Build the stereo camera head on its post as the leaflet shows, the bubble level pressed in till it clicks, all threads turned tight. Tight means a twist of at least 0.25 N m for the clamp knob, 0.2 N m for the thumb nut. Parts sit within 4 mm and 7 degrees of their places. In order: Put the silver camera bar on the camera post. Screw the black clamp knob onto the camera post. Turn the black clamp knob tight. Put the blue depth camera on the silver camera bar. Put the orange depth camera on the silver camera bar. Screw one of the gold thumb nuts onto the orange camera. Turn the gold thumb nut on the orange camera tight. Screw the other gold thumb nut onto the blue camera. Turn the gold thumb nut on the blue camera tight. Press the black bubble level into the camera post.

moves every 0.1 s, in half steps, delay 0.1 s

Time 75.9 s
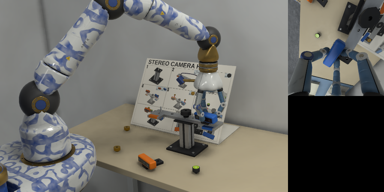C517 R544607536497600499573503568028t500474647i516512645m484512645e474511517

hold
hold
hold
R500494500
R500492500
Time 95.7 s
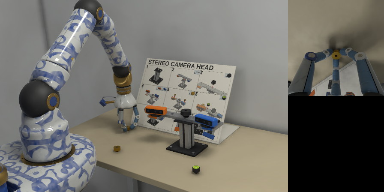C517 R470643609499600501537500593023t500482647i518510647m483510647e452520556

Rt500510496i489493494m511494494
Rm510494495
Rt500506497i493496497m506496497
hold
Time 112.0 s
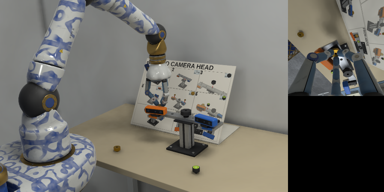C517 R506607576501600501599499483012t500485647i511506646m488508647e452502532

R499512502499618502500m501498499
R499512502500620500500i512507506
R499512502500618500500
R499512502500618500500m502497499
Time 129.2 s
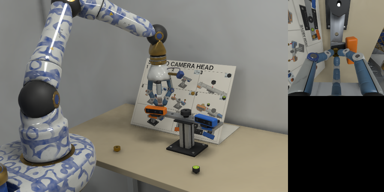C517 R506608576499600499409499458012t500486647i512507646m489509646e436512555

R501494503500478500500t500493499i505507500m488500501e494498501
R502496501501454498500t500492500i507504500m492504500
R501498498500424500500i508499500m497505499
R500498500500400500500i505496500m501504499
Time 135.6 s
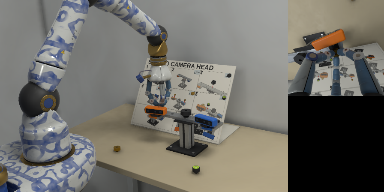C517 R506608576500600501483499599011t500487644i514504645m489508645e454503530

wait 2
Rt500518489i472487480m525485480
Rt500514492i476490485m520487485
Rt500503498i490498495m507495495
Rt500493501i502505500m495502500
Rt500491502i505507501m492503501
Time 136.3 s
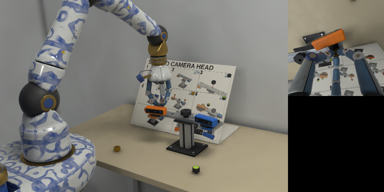C517 R506608576499600501483499598011t500487644i514504645m489508645e455503530

Rt500490503i506508502m491504502
Ri504504502m495502502
R498504499498488499500t500499501i501501501
R498510496498470499500t500501500
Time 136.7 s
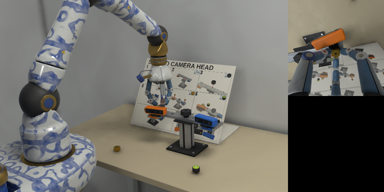C517 R507608576500600501483499599028t500477647i519511647m481511647e455503530

R498508496500448500500m501500500
R499500497500430500500
R500496500500434500500
R500496500500450500500t500502500i498499500m502499500
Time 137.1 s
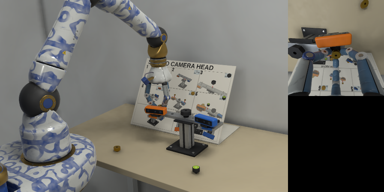C517 R506610576500600501456499590028t500478647i519511647m481511647e456503529

R500498500500470500500t500505500i495497500m505497500
Rt500505500i495497500
Rt500505500i495497500m501499500
Rt500503498i494497497m506497497
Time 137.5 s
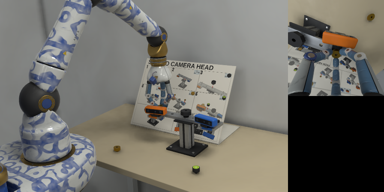C517 R506609576500600501430499571022t500481647i516510647m483510648e457503528

Rt500512494i483490490m518490490
Rt500517490i477486484m525486484
Ri478487485m523487485
hold
Rt500510495i483490489m518492489
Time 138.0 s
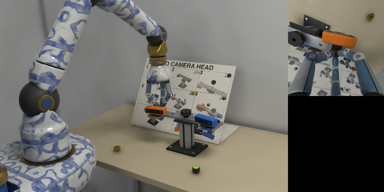C517 R506608576500600501430499571011t500487644i512507645m487506645e457503527

Rt500511494i482490488m519491488
R499508497t500512494i481489488m520490488
R499512497i480488487m521490487
R501514498t500513493i479488486m522489486
Rt500514492i478487485m523489485
R501514498499508502500t500515492i477487484m524488484
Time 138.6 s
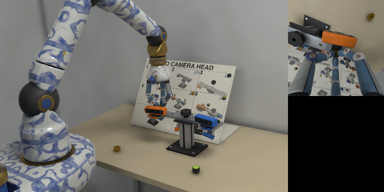C517 R506608576500600501430499571011t500487644i512507645m487506645e457503528

R499514497499516502500t500516491i476486483m525488483
R499514497500528500500i475486482m525487482
R499514497500538500500t500517490i474486481m526486481
R499514497499542502500t500518489i473485480m526486480
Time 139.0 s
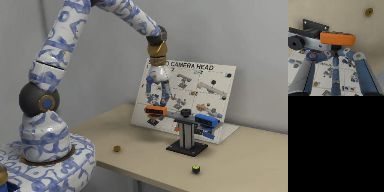C517 R506608576500600501441499581011t500487644i513506645m488506645e456503528

R499514497499544502500
R499514497500538500500
R498514496500530500500
R497514498500518500500
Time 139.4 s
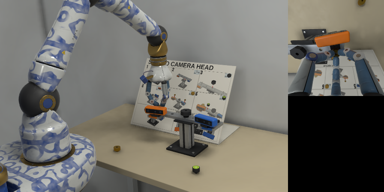C517 R507608576500600501465499594011t500487644i514506645m489507645e455503529

hold
hold
R497510498t500517490i472487481m523485481
R497506498t500509495i482493489m514491490
R497502498t500497501i497501498m499499499
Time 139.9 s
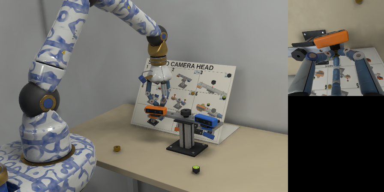C517 R507608576500600501470499595011t500487644i515505645m489508645e455503529

R497500498t500491502i504505501m492503501
R498498499t500489503i505506501m491504501
R501500498500502500500t500489504i506505502m492504502
R500500500t500496501i503502501m497502501
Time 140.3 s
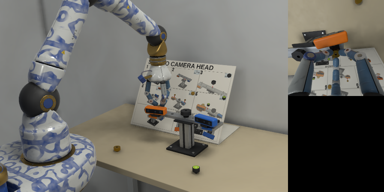C517 R506608576500600501470499595022t500480646i516509646m484510646e455502529

Rt500501500
R498494499
R495470497500502500500
R483448494500506500500
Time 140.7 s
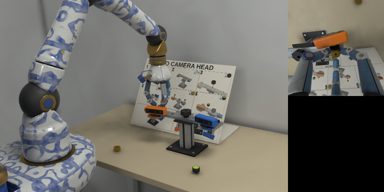C517 R506608576500600501471499596029t500477647i519511647m480512647e454502529

R442450484500518500500
R401470472499530502500
R382498465499536502500
R382524465499536502500m500499500
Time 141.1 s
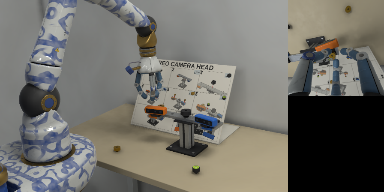C517 R495599572500600501483499599028t500478647i519511647m481512647e444495522

R392552468501532503500
R406576473501528503500
R426598478498524503500
R446610484499518502500
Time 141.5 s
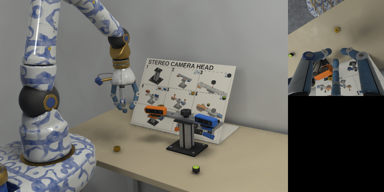C517 R472609565500600501507499600028t500478647i519511647m480511647e434492517

R466608490499510502500
R481596493t500497500i502501500m498502500
R492574497502502501500t500494500i505503500m495503500
R497550498
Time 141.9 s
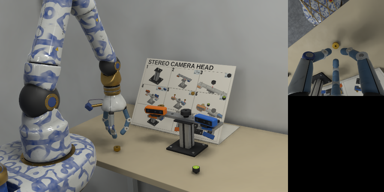C517 R464629562499600500516501599028t500478647i519511647m480511647e442497529

R498524499m497502500
hold
R500500500
hold
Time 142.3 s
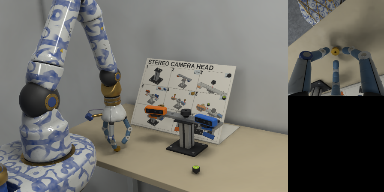C517 R463638562499600500517500599039t500472647i524514647m476514647e445501534

hold
R501504498
R502506497498498499500
R503508499
R502508501
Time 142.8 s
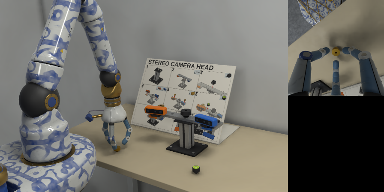C517 R463639561499600500516500599040t500472647i524514647m476514647e446501535

R500510500
R500510500
R500508500
R500508500
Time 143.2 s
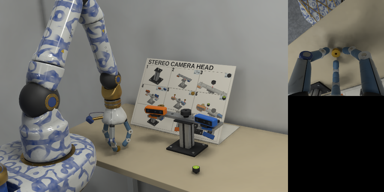C517 R463641562499600500516500599040t500472647i524514647m476514647e447503537

R501510498
R500508500
R500504500
hold
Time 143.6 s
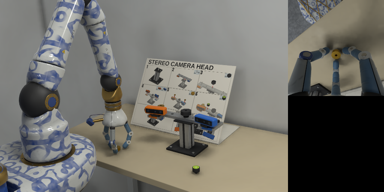C517 R463643562499600500516500599040t500472647i524514647m476514647e448504538

hold
Rt500503500i498499500m502499500
Rt500505500i496498500m504498500
Rt500505500i496498500m504498500
Rt500505500i496498500m504498500
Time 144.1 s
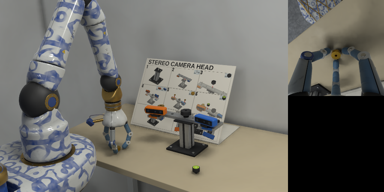C517 R463643562499600500516500599034t500476647i522513647m478513647e448504538

Rt500505500i496498500m504497500
Rt500505500i496497500m504497500
Rt500505500i496497500m504497500
Rt500505500i495497500m505498500
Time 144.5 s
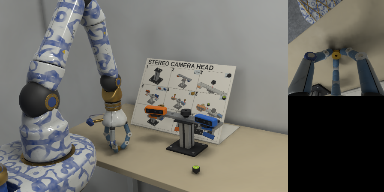C517 R463643562499600500516500599023t500482647i518510647m482510647e448504538

Rt500502499i498499499m502499499
Rt500505498i494496497m506497497
Rt500508496i490494495m510494495
Rt500509495i488493494m511494494
hold
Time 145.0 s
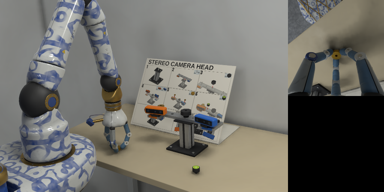C517 R463643562499600500516500599021t500483647i517510647m484509647e448504538

hold
hold
R498484499
R495466497
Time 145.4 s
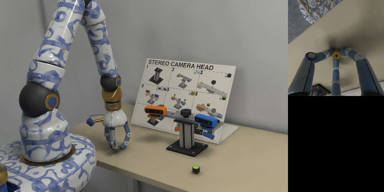C517 R463643562499600500516500599020t500483646i517510647m485509646e448504538

R493444493
R498426489
R524412482500498500500
R552408479500496500500
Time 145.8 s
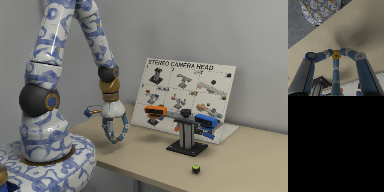C517 R463632560500600500516500599020t500483646i517510647m485509646e441497529

R579412477499494502500
R595420478499490502500
R606432476498488499500
R609438475498488499500t500508497i488493494m509493495
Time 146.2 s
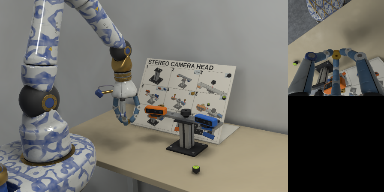C517 R478613556499600501511499599020t500483646i517510647m485509646e437492516

R614444474498486499500
R617450473498486499500
R617458473498486499500
R617464473500484500500
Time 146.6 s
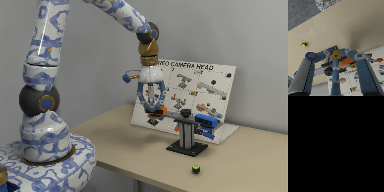C517 R502601551499600500501500600020t500483647i516509647m484508646e444494515

R620470473501484498500
R622476474499484497500
R620490473499484497500
R617506473499484497500
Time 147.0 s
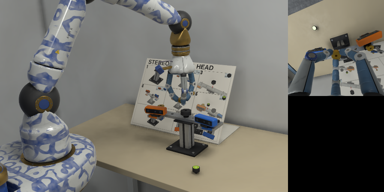C517 R527594546499600500489500599020t500483647i516509647m484508646e458500518

R598530477499486497500
R572550484499488497500
R538552493
R516542498
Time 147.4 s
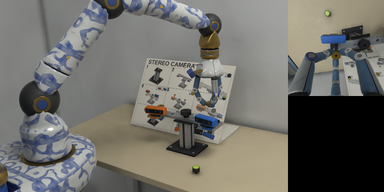C517 R548600542499600500479500598020t500483647i516509647m484508646e475512519

R502524501501500498500t500509496i490492494m510495496
hold
hold
hold
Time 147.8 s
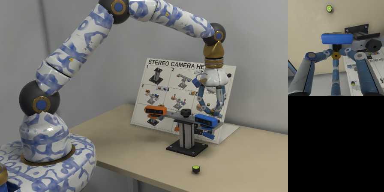C517 R550606542499600500478500598020t500483647i516509646m484509646e477515519

R499502502
R501506503
R501508506
R501508506
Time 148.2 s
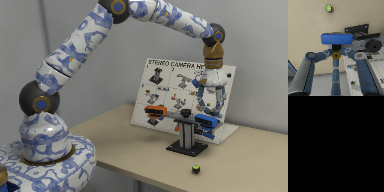C517 R550606542500600500478500598020t500483647i517509646m485509646e477515520

R501506503
R500506500
R498506499
R498506499
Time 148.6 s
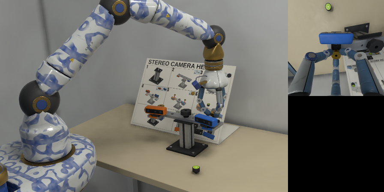C517 R550608543500600500478500598020t500483647i517509646m485509646e478515520

R500506500i489494494m509494495
R500506500
R500506500
hold
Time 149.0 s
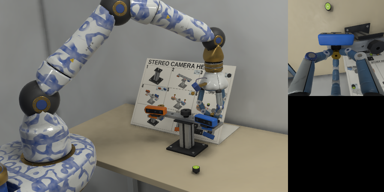C517 R550609543500600500478500598020t500483647i516509646m484508646e478516520

hold
R500500500i490494495m508494496
Rt500504498i495497498m504497498
Rt500499500i500500501m500501500
Ri501500500m499501500
Rt500499500i501501500m499501500
Rt500498500i502501499m498501500
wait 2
Rt500499500i500501500
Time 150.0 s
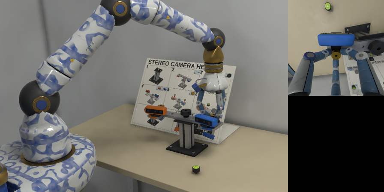C517 R550610543500600500478500598027t500479647i519510646m481510647e478516520

R500490500m500501500
R497476501t500501500i500501501m501500500
R497474501500486500500t500505500i497498501m505498500
R498486499500466500500t500505500i496498500
R501498498500438500500t500506500i495497500m505497500e502500494
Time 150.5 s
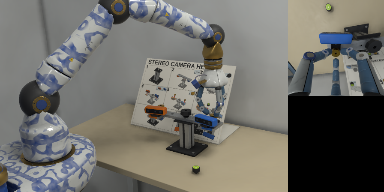C517 R550606543500600500475500597025t500480647i519511647m483510647e477515520

R500500500499414502500i495497500
R500500500499400502500t500504498i495497498m504497498
R500500500500398500500t500501500i498498500m501499500
R500500500500396500500
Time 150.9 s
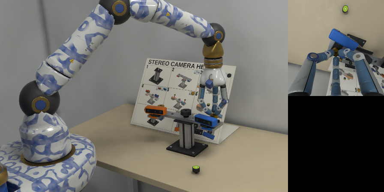C517 R550606543499600500426500567012t500487646i513508647m488507646e478515517

R500500500500396500500t500499501
R500500500499408502500
R500500500499426502500
R500500500500438500500
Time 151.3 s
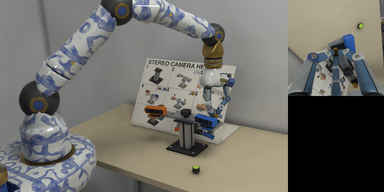C517 R550606542500600499400500499012t500486647i513507647m488507647e480515513

R498504499502442501500e515510458
R497504501501444503500e533528419
R500504500499452502500e543546404
R503508499501472498500e531538434
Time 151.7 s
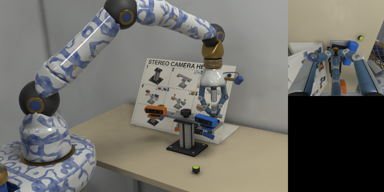C517 R549606543499600499410499455012t500486647i512507647m488507647e484518504

R503516499503494499500e514520471
R502516501502522501500i502500501e506506499
R501516503500550500500e499498509
R501514503500582500500i503500502
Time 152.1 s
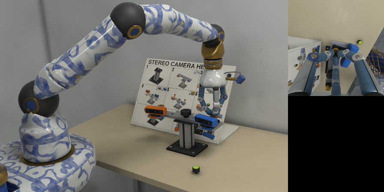C517 R550606542500600500414500450011t500487647i510507645m488507647e487522495

R502514501500604500500t500499500
R502514501500616500500
R502514501501618498500
R502514501501618498500i503501502
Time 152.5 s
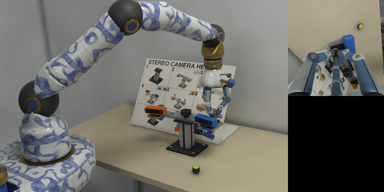C517 R550606542500600499400500505011t500487646i511507645m488508647e486520500

R503514499501618498500i504501503
R503514499500618500500i504502503m499499500
R503512499500618500500
R503512499501620498500t500499501i505503504
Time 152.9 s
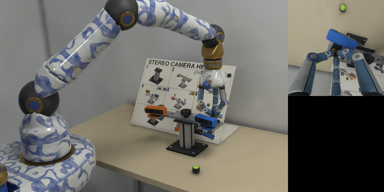C517 R550606543500600500447500585011t500486646i511506645m488508646e483517505

R502512497501620498500m499498500
R502512497500618500500
R501512498500618500500i505503504
R501512498498618499500i505504504
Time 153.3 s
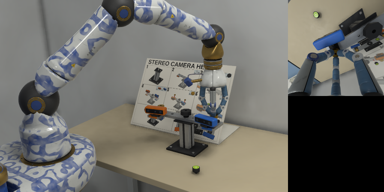C517 R550606543500600501530499596012t500486647i511506645m487507647e481516510

R501512498498618499500m501499500e495500523
R501512498500618500500i506505505
R501512498500620500500
R501512498500620500500m502499499
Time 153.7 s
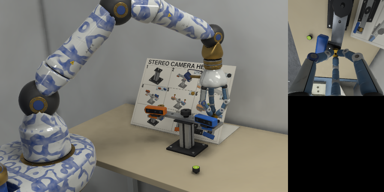C517 R550606543501600501591499541012t500486647i511505646m487507647e479515514

R501514498500618500500t500500499i506506504
R498514499499618502500i507506504
R498512499499618502500i507507504
R500512500499620502500m503499499
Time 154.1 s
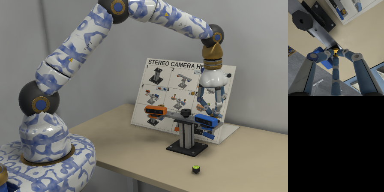C517 R550607543501600501590500457012t500486646i511506646m487507647e477515520

R500512500499618502500i507507504
R500512500500618500500
R500512500500618500500
R499512502500618500500m503499498
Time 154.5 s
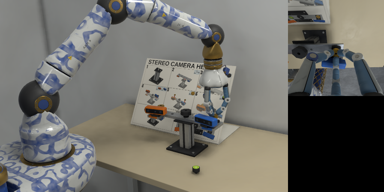C517 R550607543501600500527500404012t500486646i512506646m487507647e475515526

R499512502499618502500i507507504
R499512502502618501500
R500512500502618501500i507507504
R500512500502618501500m503498499e499512523
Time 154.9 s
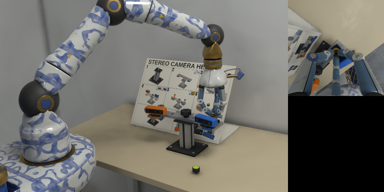C517 R550607543501600500445500416013t500486646i512506646m488508647e474517532

R499512502500614500500i507508505e499512521
R499512502500596500500e497520534
R499512502502570501500e491540566
R501510503502538501500i507509505e491538561
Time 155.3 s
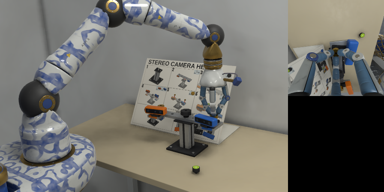C517 R550607542500600499402500480012t500486646i512505646m488507647e473519537

R502510504500514500500i507510505
Rm501499499
Ri507510504
hold
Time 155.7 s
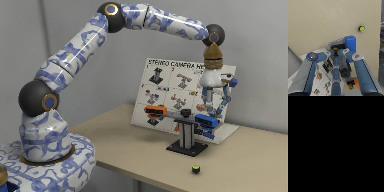C517 R550607542499600499400499496012t500486646i512506647m488507646e472524544

R499506502t500499500i509511504m500500499
R499498502m499500500
R499494502501490498500
R499494502501466498500i504504502m498501501
